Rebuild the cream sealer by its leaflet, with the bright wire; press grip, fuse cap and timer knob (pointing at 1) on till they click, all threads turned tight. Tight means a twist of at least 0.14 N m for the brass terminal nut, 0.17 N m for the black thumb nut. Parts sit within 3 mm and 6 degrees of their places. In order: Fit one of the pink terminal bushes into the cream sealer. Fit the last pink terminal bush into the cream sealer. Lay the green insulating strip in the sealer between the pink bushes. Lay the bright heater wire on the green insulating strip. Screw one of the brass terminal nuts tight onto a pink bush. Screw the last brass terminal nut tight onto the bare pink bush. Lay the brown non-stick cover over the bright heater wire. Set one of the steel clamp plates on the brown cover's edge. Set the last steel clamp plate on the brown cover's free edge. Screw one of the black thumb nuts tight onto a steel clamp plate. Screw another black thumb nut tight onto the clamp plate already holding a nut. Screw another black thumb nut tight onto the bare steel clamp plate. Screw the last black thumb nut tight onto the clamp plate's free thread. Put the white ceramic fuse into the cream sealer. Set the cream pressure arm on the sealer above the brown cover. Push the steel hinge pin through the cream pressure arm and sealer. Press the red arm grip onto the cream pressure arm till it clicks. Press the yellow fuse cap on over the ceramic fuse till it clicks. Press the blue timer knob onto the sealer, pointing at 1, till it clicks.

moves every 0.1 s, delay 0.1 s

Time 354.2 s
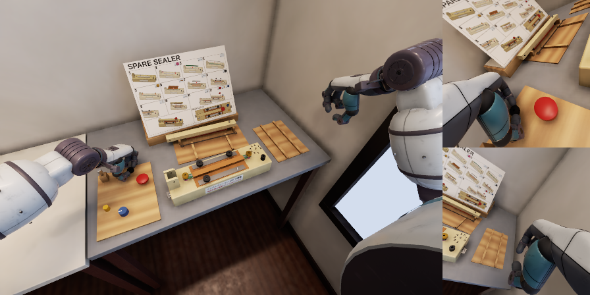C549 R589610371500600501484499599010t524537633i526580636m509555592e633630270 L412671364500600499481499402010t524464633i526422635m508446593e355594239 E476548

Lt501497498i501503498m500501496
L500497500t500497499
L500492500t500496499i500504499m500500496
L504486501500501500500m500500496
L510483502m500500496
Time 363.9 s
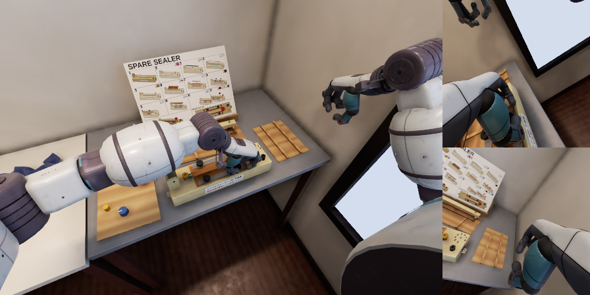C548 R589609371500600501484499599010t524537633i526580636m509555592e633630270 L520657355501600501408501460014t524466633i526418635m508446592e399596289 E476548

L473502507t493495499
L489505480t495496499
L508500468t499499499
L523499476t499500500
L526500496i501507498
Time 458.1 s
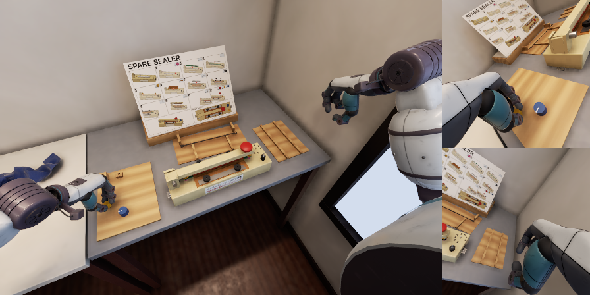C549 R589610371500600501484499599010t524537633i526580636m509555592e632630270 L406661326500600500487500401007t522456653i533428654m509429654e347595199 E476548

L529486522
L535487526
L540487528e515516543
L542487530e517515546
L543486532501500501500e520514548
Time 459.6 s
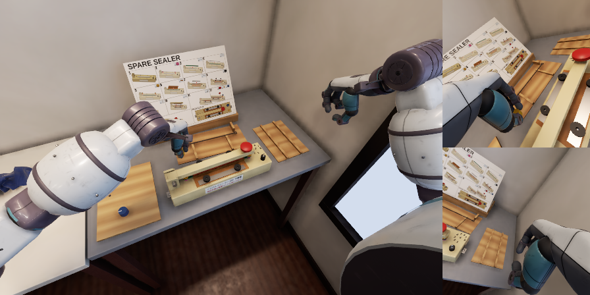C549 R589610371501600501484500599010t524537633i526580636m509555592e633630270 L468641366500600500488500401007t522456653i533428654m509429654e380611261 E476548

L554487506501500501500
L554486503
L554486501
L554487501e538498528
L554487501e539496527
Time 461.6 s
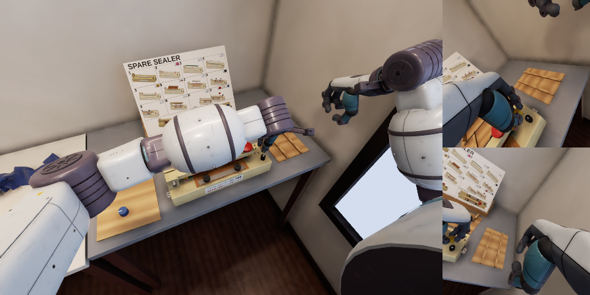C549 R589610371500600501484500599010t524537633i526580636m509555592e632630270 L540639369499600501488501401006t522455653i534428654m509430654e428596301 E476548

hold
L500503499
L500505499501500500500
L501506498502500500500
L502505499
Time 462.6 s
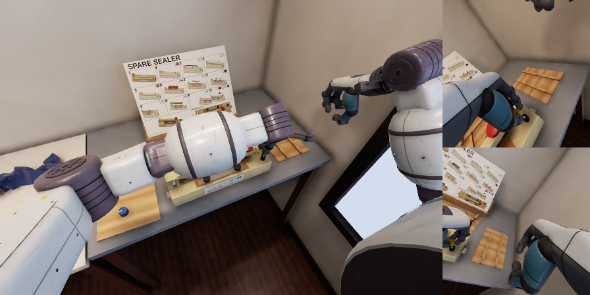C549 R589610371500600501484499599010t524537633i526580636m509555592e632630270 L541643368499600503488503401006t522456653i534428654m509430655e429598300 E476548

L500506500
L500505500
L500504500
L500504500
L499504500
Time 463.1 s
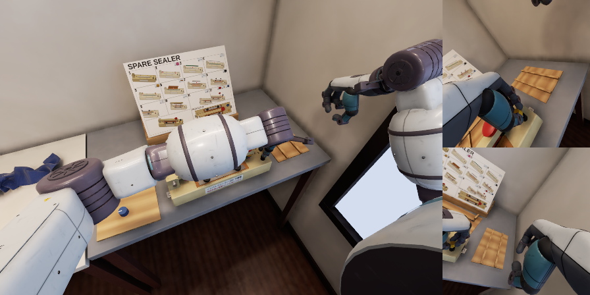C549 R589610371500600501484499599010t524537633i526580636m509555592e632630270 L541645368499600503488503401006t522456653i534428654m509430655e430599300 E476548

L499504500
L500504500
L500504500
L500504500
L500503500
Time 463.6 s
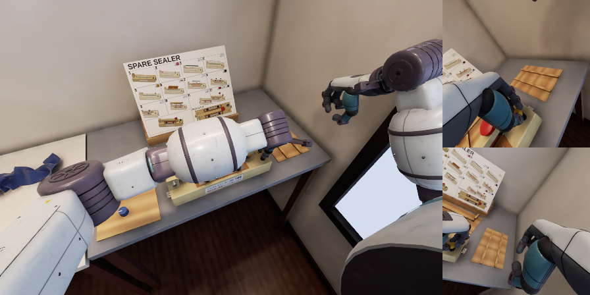C549 R589610371500600501484499599010t524537633i526580636m509555592e632630270 L541647368499600503488503401006t522456653i534428654m509430655e430600299 E476548

L500503500
L500503500
hold
Lt501487496
Lt501485495i498508498m499507497
Lt501483494
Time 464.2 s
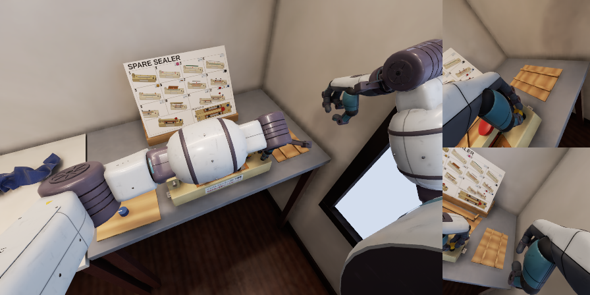C549 R589610371500600501484499599010t524537633i526580636m509555592e632630270 L541648368499600503488503401006t522456653i534428654m509430655e430601299 E476548

Lt502480493i498511496m499509496
L500503501t503470487i497516493m499514493
L500505501t503468486i497518493m499515493e500499500
L499506500t504467486e499499500
L499507500i496517493m500514493
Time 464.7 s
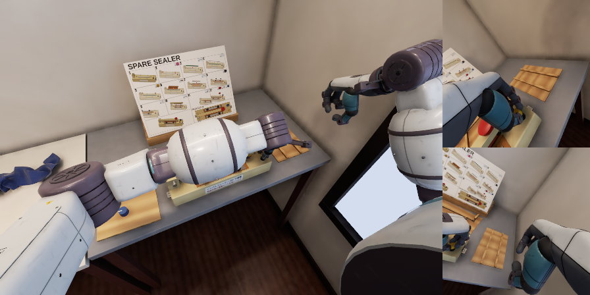C549 R589610371500600501484499599010t524537633i526580636m509555592e632630270 L541648368500600503488503401004t522454653i534429654m508431654e430601299 E476548

L500509501
L500510501
L500511501
L500512501
L500513502
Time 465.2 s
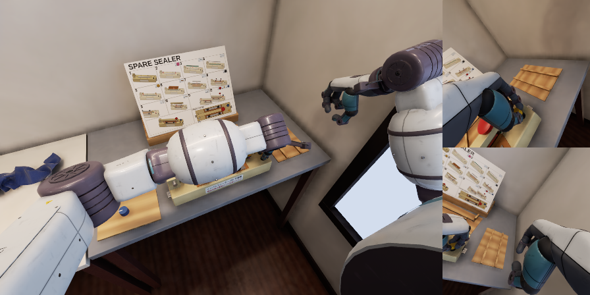C549 R589610371500600501484499599010t524537633i526580636m509555592e633630270 L541649369500600504488504401002t523454653i535429654m508433653e430601299 E476548

L500514502
L500515501
L500517501
L500518501
L500519501
L501517502
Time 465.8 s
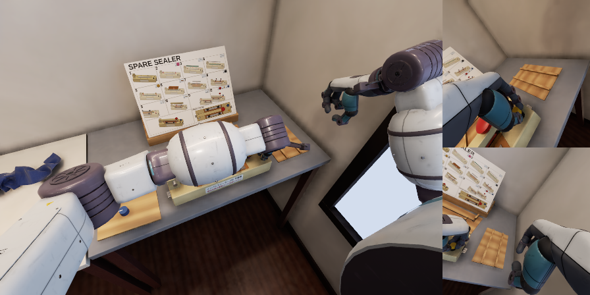C548 R589610371501600501484499599010t524537633i526580636m509555592e633630270 L541651369500600504488504401000t522453653i535428655m508438650e430602299 E476548

L501513502
hold
hold
hold
L501502502500500500500
hold
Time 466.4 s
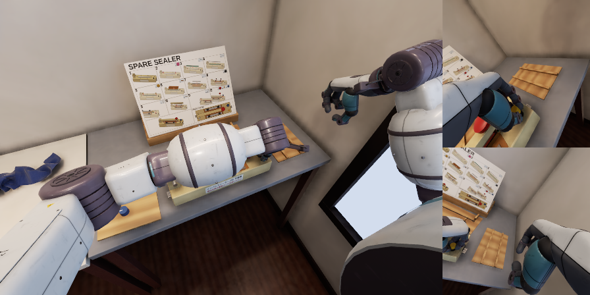C548 R589610371501600501484499599010t524537633i526580636m509555592e633630270 L541652369500600504488504401000t522454653i535428654m508441649e430603299 E476548

hold
hold
L500500501500500500500
hold
L501501501
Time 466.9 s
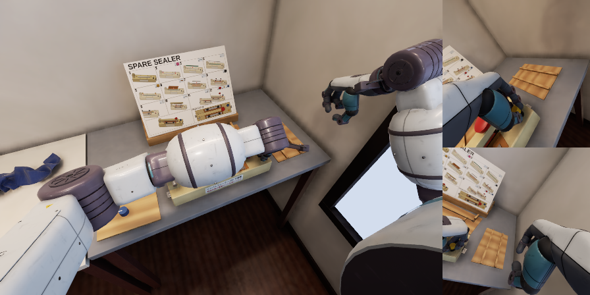C549 R589610371500600501484499599010t524537633i526580636m509555592e633630270 L541651368501600504488504401000t522453653i535428655m508440650e429603298 E476548

hold
hold
L500500500
hold
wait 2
Lt502479492i497512496m500504498
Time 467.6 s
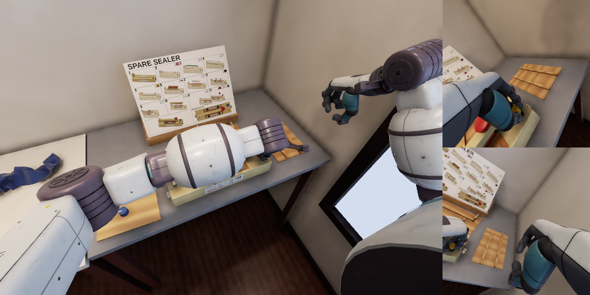C549 R589610371500600501484499599010t524537633i526580636m509555592e632630270 L541651368501600504488504401000t522453653i535427655m508440650e429603297 E476548

Lt500495498i499503499m500501499
Lt500501500i500499500m500499500
hold
Lt499500500i499500500m500499500
Lt500500499i499500499m500498500
Lt500503499i500497499m500495500
Lt499507500i499493499m501486503
Lt499509500i499492499m501479504
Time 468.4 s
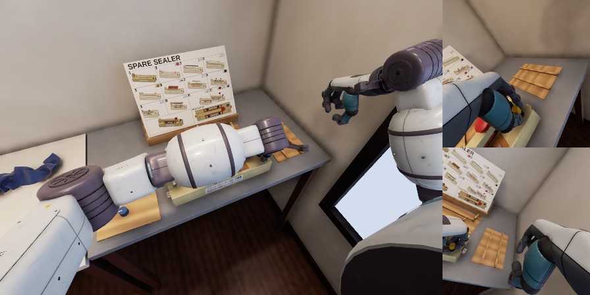C549 R589610371500600501484499599010t524537633i526580636m509555592e632630270 L541651368501600504488504401005t522456652i536424655m508438649e429603298 E476548

Lt500506501i498495500m501479505
Li499500501m500489503
Li499503500m500500501
L500502500i500503500m500504500
L501508501
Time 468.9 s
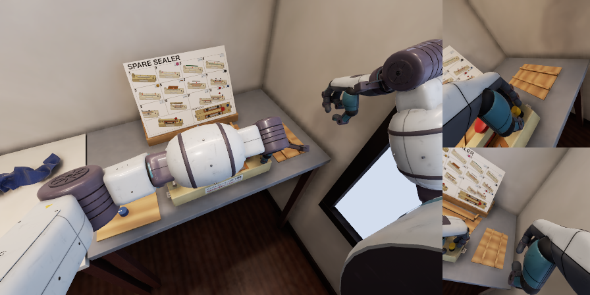C549 R588610371500600501484499599010t524537633i526580636m509555592e632630270 L541651368501600504488504401027t522465653i534418655m509416655e429603298 E476548

L501513502499500501500m500502500
hold
hold
Lt500499500
hold
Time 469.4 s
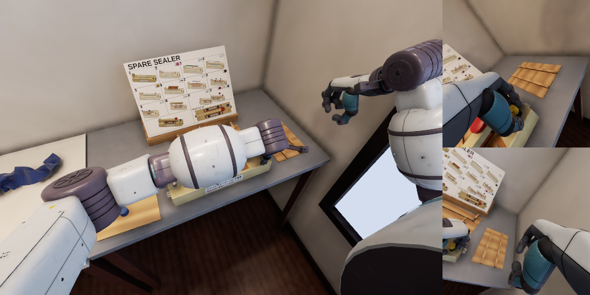C549 R588610371500600501484499599010t524537633i526580636m509555592e632630270 L541654368500600503488502401025t521465653i534420655m509420655e430604298 E476548

hold
L500501501
L500495501
L500487501
L500475500e498488506
L499467499e497483508
L497459498500501500500e493475511
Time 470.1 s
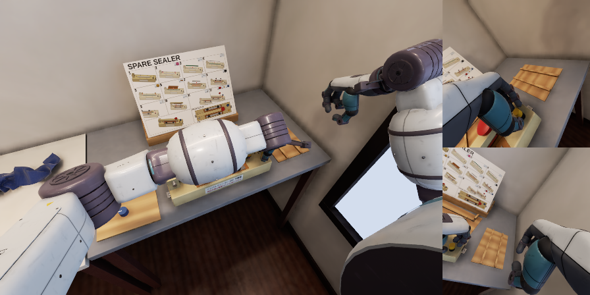C549 R589610371500600501484499599010t524537633i526580636m509555592e632630270 L541647368500600503488503401024t521464653i534420655m509420655e430602298 E476548

L492459497500504500500e485470510
L482466493500511500500e471473503
L473478490500517500500e459482494
L467490488499519500500e454490487
L467497487499519500500e455493484
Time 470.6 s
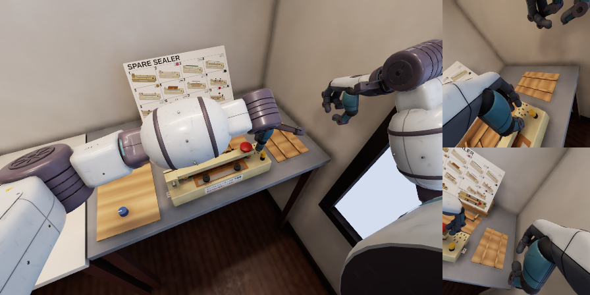C549 R588610371500600501484499599010t524537633i526580636m509555592e632630270 L533631365500600504472504404024t521464653i534420655m509420655e419590301 E476548

L469501488499520500500e457493482
L470503489499520500500e459493482
L471503490499520500500e463491483
L472503489499520500500e466490483
L473502490499520500500e469489483
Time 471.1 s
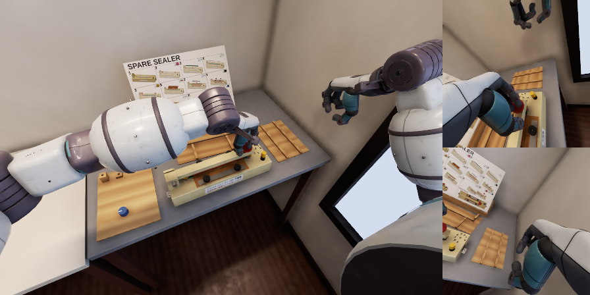C549 R589610371500600501484499599010t524537633i526580636m509555592e632630270 L520631360500600504444503417024t521464653i534420655m509420655e398586293 E476548

L474503490499520500500e472489484
L475503490499520500500e474489485
L476503491499520499500e476490486
L476502492499520499500e479490487
L476503491499519500500
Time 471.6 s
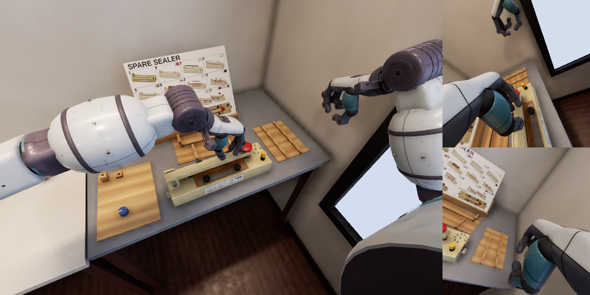C549 R589610371500600501484499599010t524537633i526580636m509555592e632630270 L506632355501600504417503444024t521464653i534420655m509420655e384580285 E476548

L476502491499519500500
L477503492499520500500
L477502492499520500500
L477502492499520500500
L478502492500520500500e492499493
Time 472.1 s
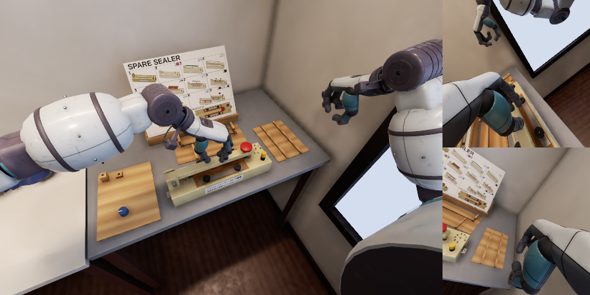C549 R589610371500600501484499599010t524537633i526580636m509555592e632630270 L494633350501600503403502474024t521464653i534420655m509420655e377578280 E476548

L478502492500520500500
L478502492499520500500
L478502492499520500500
L479503491499520501500
L478503492499519501500
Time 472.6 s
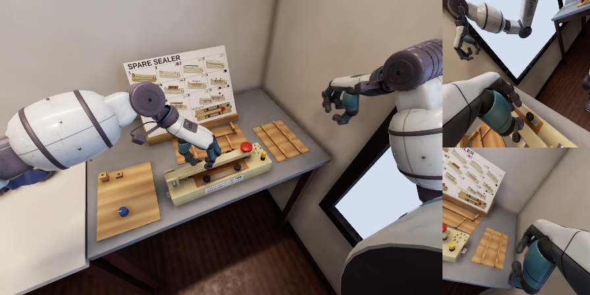C549 R589610371500600501484499599010t524537633i526580636m509555592e632630270 L484633346502600503400502509024t521464653i534420655m509420655e374578276 E476548

L478503492499519501500e499497500
L478502492499520501500
L478502492500520501500
L478503492499520501500
L477503492499520501500
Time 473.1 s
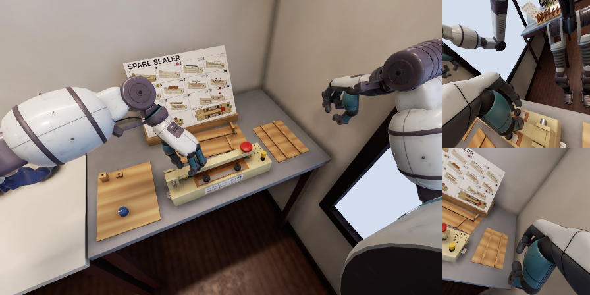C549 R589610371500600501484499599010t524537633i526580636m509555592e632630270 L473634342502600503409501541024t521464653i534420655m509420655e373578276 E476548

L478502491499520501500e500495502
L477503491500519501500e499494501
L477503491500520501500e499495501
L477502491499520501500e499493502
L477502491499520501500e499487503
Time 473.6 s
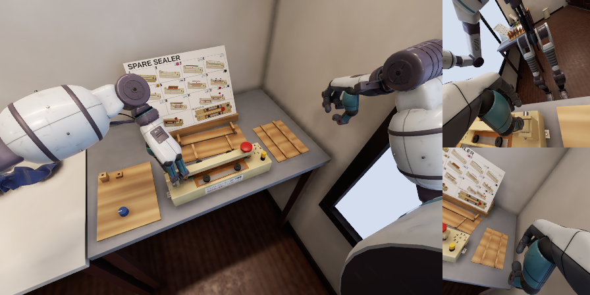C549 R589610371500600501484499599010t524537633i526580636m509555592e632630270 L462635338502600502428500570024t521464653i534420655m509420655e372577275 E476548

L476502492499519501500e498487502
L476502491500520501500e498491500
L476504490500520501500e497495499
L475502490500520501500
L474503490499519501500
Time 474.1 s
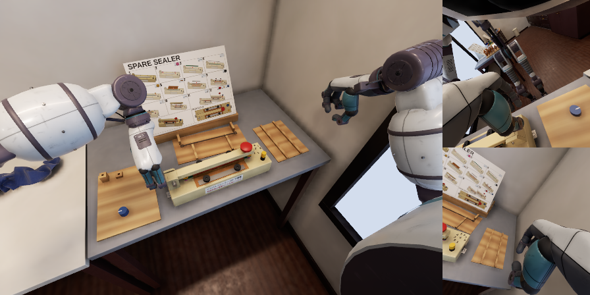C549 R588610371500600501484499599010t524537633i526580636m509555592e632630270 L450636333502600502456499590024t521464653i534420655m509420655e370572275 E476548

L474503490499519502500e495492497
L473502490500520502500e493482498
L472501489500520501500e491473498
L470502488500520501500e491466497
L473502489500517501500e492466497
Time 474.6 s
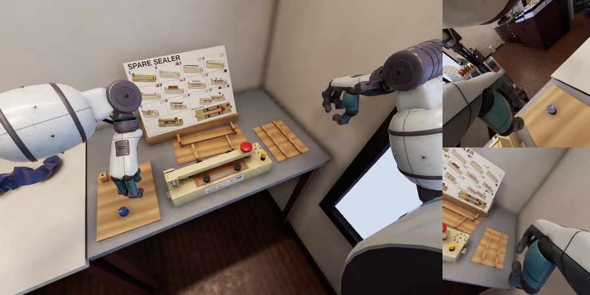C549 R589610371500600501484499599010t524537633i526580636m509555592e632630270 L436637328502600501489499599024t521464653i534420655m509420655e367565273 E476548

L483501494500510501500e496477499
hold
hold
hold
hold
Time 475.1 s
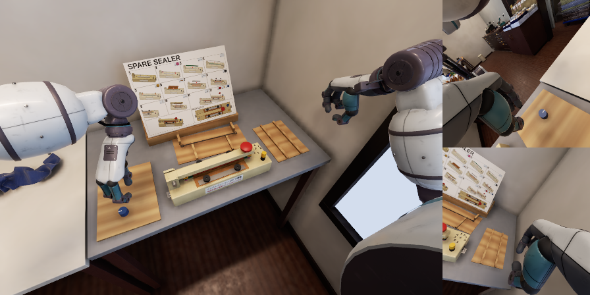C549 R589610371500600501484499599010t524537633i526580636m509555592e632630270 L430638326501600501501499600024t521464653i534420655m509420655e365556273 E476548

hold
L487505494500508500500e496494496
L476512490500515500500e494485494
L474523490500515500500e494490494
L481531493500510500500e498503497
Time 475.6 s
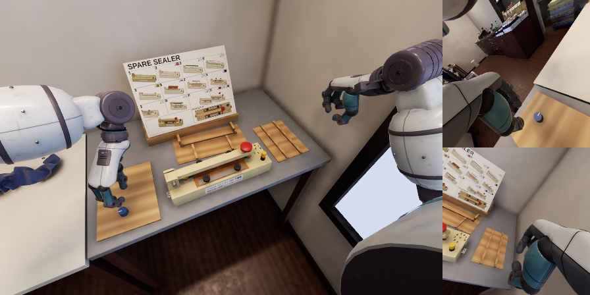C549 R588610371500600501484499599010t524537633i526580636m509555592e632630270 L424641323501600501514499599024t521464653i534420655m509420655e363554271 E476548

L490535495
L496529499500502501500
L500523500
L500517500
L500509500
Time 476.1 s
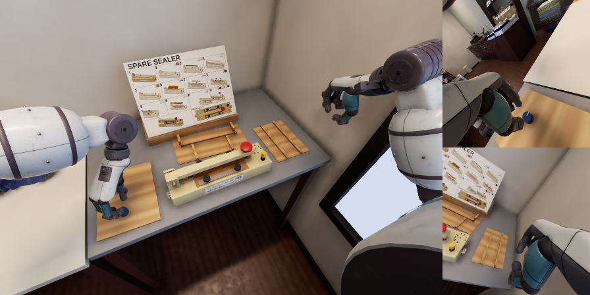C549 R589610371500600501484499599010t524537633i526580636m509555592e633630270 L421654322501600500521500598024t521464653i534420655m509420655e364558271 E476548

hold
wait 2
L499502500t500502500i500499500m500498500
L498503499t500505500i500495500m500495500
L498504499t500508500i500492500m500492500
L498504500500501500500
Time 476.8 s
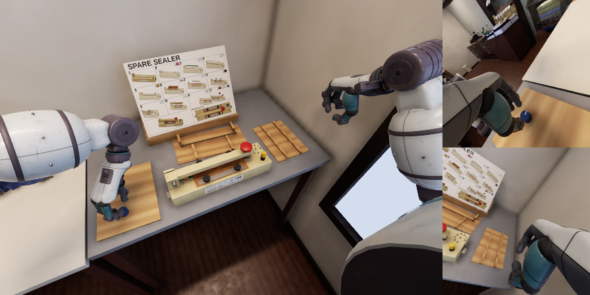C549 R589610371500600501484499599010t524537633i526580636m509555592e632630270 L420657322500600500521499598027t521466653i534418655m509418654e364560271 E476548

L498505500
L498505500
L498504499
L497505500e501499501
L498510500
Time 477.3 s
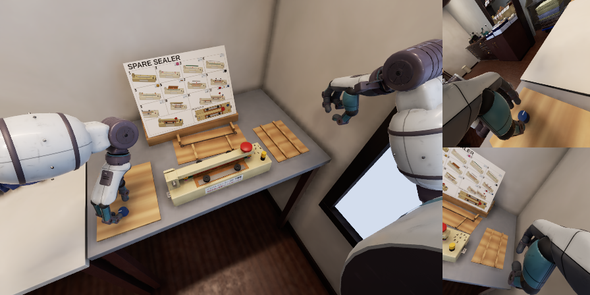C549 R589610371500600501484499599010t524537633i526580636m509555592e632630270 L419659322500600500522500598040t521472653i534412655m509412655e364561271 E476548

L499514500
L500515499
L500511500
hold
L500502500
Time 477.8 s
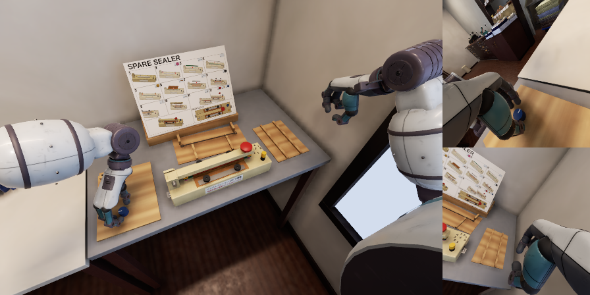C549 R588610371500600501484499599010t524537633i526580636m509555592e632630270 L419665322500600500522500598040t521472653i534412655m509412655e365564271 E476548

hold
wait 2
Lt500495500i500504500m500504500
Lt500494500i500505500m500505500
Lt500494500i500505500m500505500
Lt500495500i500505500m500505500
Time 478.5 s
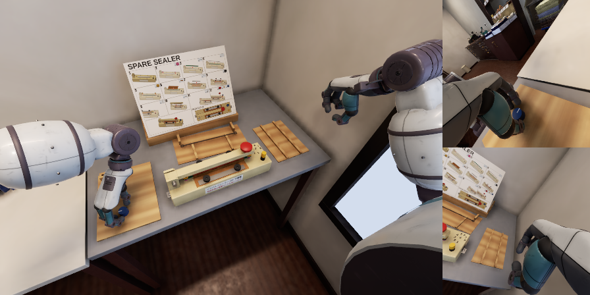C549 R588610371500600501484499599010t524537633i526580636m509555592e632630270 L419666322500600500522499598036t521470653i534414655m509414655e365564272 E476548

Lt500496500i500505500m500505500
Lt500496500i500505500m500505500
Lt500496500i500505500m500505500
Lt500501500i500503500m500501500
Lt501488496i499506498m500505497
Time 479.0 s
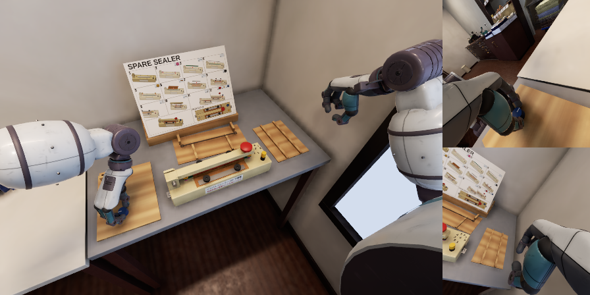C549 R588610371500600501484499599010t524537633i526580636m509555592e632630270 L419666322500600500522499598022t521463654i534421655m509421655e365564272 E476548

Lt503474491i498511496m499511495
Lt504465486i497515494m499515493
Li497516494
L500497500t503468488m499516493
L500493500t503469488i497517494
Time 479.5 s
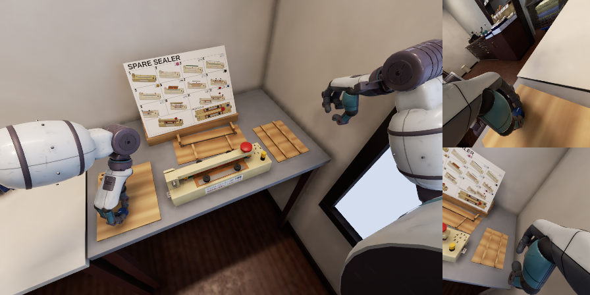C549 R588610371500600501484499599010t524537633i526580636m509555592e632630270 L419666322500600500522499598017t522460652i534422654m509422654e365564272 E476548

L500486500
L500480500
L500472500e497483500
L501467501e496479499
L506462503499499500500e498480501
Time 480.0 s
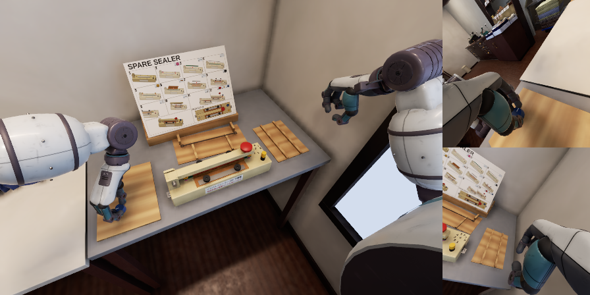C549 R589610371500600501484499599010t524537633i526580636m509555592e632630270 L419658322500600501522499598017t522460652i533423654m508423654e364560271 E476548

L514460507499496500500e503483506
L526465514499492500500e510487514
L538475520500488500500e518494522
L546486524500485500500e524502527
L549490526500483500500e527505528
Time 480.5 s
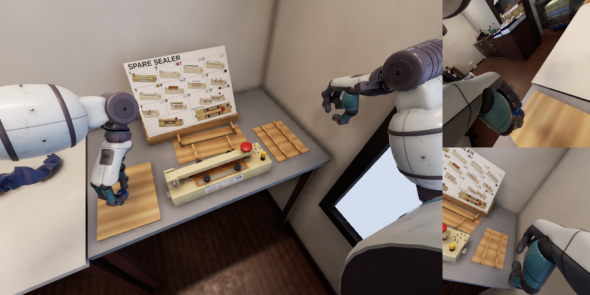C549 R589610371501600501484499599010t524537633i526580636m509555592e633630270 L428641327500600500512500599017t522460652i533423654m508423654e367552276 E476548

L549492526500482500500e527505527
L548492525500481499500e526505524
L547493524500481499500e525505521
L546492524501481499500e524504519
L545494523501480500500e523505518
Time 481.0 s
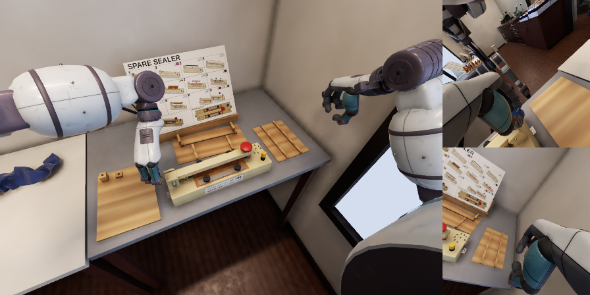C549 R589610371501600501484499599010t524537633i526580636m509555592e633630270 L452636339500600500481500598017t522460652i533423654m508423654e380554288 E476548

L543494523500480500500e521505516
L542493523500481499500e521503515
L542493522501481499500t502469488e520502513
L542493522501480499500e520502512
L542493522501480499500e520501512
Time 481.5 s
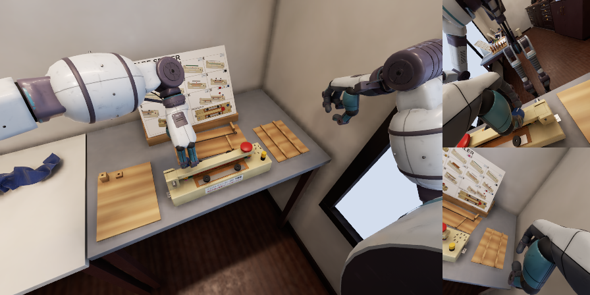C549 R589610371500600501484500599010t524537633i526580636m509555592e633630270 L475632350500600499449500586017t521460652i533423654m508423654e392556297 E476548

L542494522501481499500e520501512
L543494523501481500500e521500512
L544493524501480500500e522499512
L545492524501480500500e523498511
L546492524501481499500e525497511
